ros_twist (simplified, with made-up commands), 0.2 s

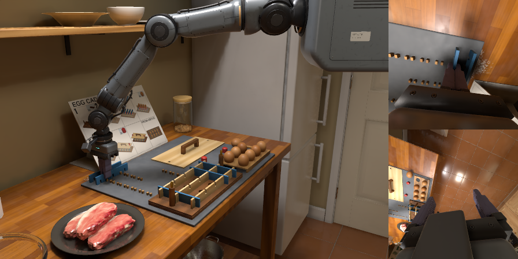R 390 -29 443, 0 0 -100, 0 -100 0, 94. L 57 807 35, 0 0 -100, 49 87 0, 5. Base. Camera -1050 417 559, 95 6 -30, 6 -100 -1

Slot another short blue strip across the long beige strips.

right_twist: {linear: {x: 0.000, y: 0.000, z: 0.000}, angular: {x: 0.00, y: 0.00, z: 0.00}}
right_gripper: {position: 0.094}
left_twist: {linear: {x: 0.000, y: 0.000, z: 0.134}, angular: {x: 0.00, y: 0.00, z: 0.00}}
left_gripper: {position: 0.000}
cmd_vel: {linear: {x: 0.000, y: 0.000}, angular: {z: 0.00}}
